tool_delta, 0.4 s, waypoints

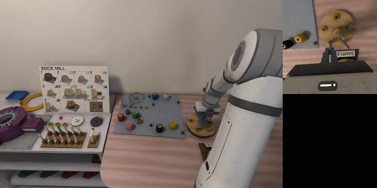R 325 597 472, 0 100 0, 100 0 -3, 6. Base. Camera 721, 0 65 76, 100 0 0

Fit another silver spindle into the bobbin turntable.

R499500521500500500494
